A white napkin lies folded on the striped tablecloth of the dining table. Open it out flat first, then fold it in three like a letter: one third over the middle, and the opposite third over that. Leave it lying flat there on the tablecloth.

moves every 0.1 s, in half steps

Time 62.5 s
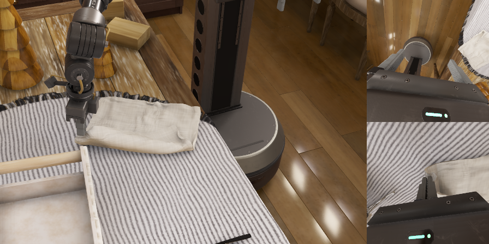C543 R439741491492600496510505599002e450658555 L587675559500600500408500460110e624598614

R486560423492500502500
R486574438494500501500
R490568460
R496548478
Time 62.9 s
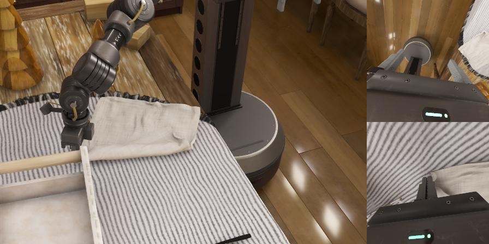C543 R437754480492599493510508599002e472673542 L587675559500600500408500460110e624598614

R497526493498500501500
hold
hold
hold
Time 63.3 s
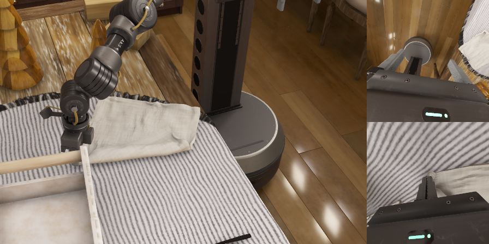C543 R436756480492599492510509599002e473677542 L587675559500600500408500460110e624598614

hold
hold
hold
R500502500500500500512
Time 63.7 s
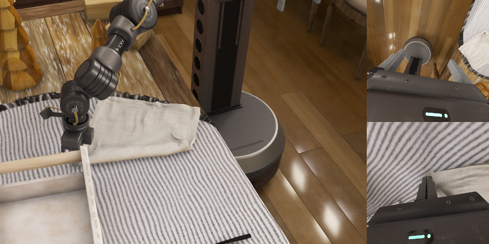C543 R436756480492599492510509599002e473677542 L587675559500600500408500460110e624599614

R500504500500500500518
R501506497496500500500
R500504496492500502500
R497502488487500501500
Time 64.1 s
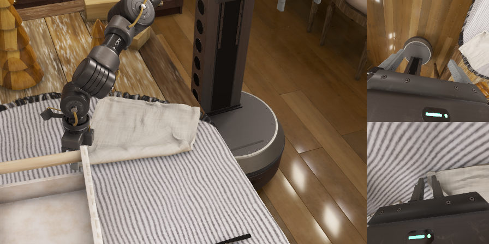C543 R436757479491599488510513599020e472677542 L587675559500600500408500460110e624599614

R494502478483498501500
R493500470481498502500
R494492468481500502513
R499472478487500501500
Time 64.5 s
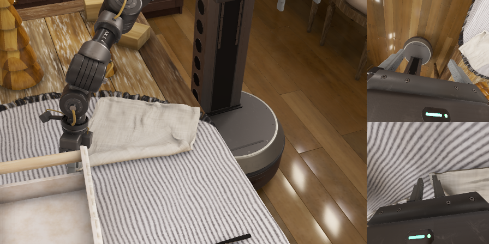C543 R435757474490597478509523597024e464675546 L587675559500600500408500460110e624599614

R508450494
R530434517502500499500
R555428538506500499500
R576438557511498499500
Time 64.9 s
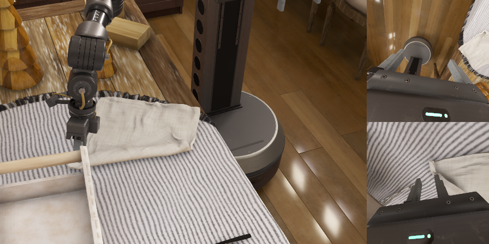C543 R442744477490597478509523597033e455666551 L587675559500600500409500460110e624599614

R588458569515496499500
R594474573519496498500e483472515
R597484574519496498500e494466507
R601490574517498499500e504462500
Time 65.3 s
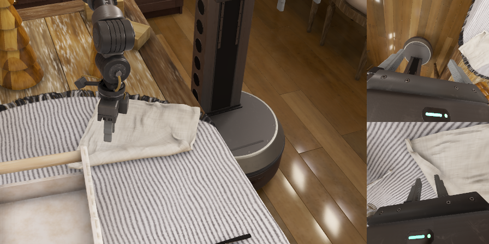C543 R461738491491599488506513599033e449659555 L587675559500600500408500460110e624598614

R602496576515498499500e508464498
R603498573514498498500e520458491
R603502573514498498500e526464485
R603504569513498500500e533476480
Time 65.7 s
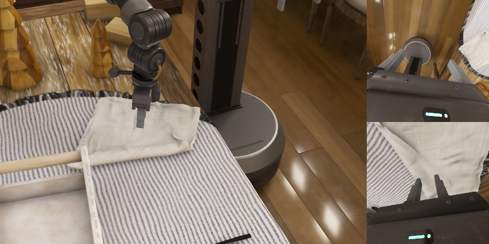C543 R482738505492600495505505600033e452652554 L587675559500600500408500460110e624598614

R599504566512498501500e539484475
R580506553509498500500e538482478
R555506536506498499500e528486485
R527504520e516492492
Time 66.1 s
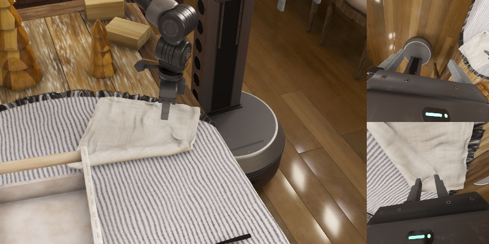C543 R496739514491600500503501600033e459649550 L587675559500600500408500460110e624598614

hold
hold
hold
hold
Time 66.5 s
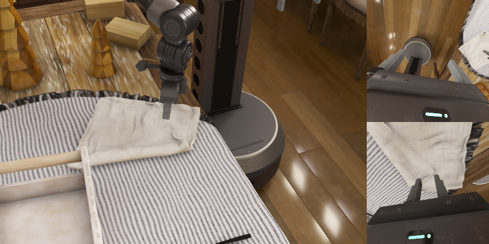C543 R497739514491600500503500600033e459648550 L587675559500600500408500460110e624598614

R502516504500504500500
R501536506500508500500
R502560508502510499500
R501572506500510500500
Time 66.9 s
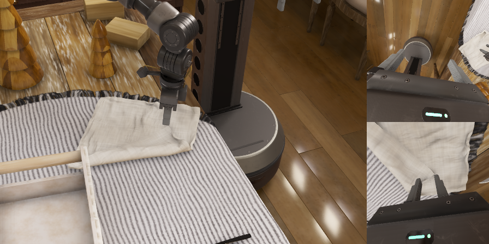C543 R497745515491600501508500600033e460652549 L587675559500600500409500460110e624598614

R503570505500506500500
R501556502
R501538502
R501524502
